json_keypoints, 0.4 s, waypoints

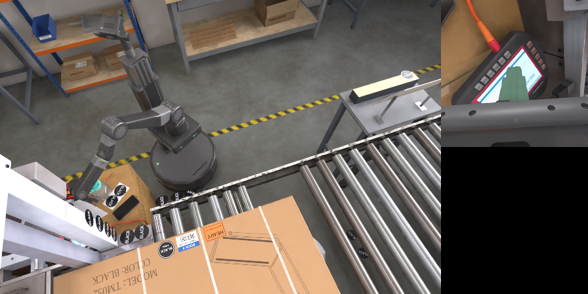R 188 -754 736, 39 -37 -84, 61 -58 54, 0. Base. Camera 1047 -505 2158, -38 34 -86, 73 68 -6
{"arm": {"points": [141.1, -709.2, 837.6, 181.9, -747.7, 731.1, 194.1, -759.3, 741.9]}, "base": [0.0, 0.0, 0.000]}

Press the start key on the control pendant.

{"arm": {"points": [151.0, -716.4, 822.5, 191.7, -755.0, 716.0, 204.0, -766.5, 726.7]}, "base": [0.2, 0.0, 0.000]}
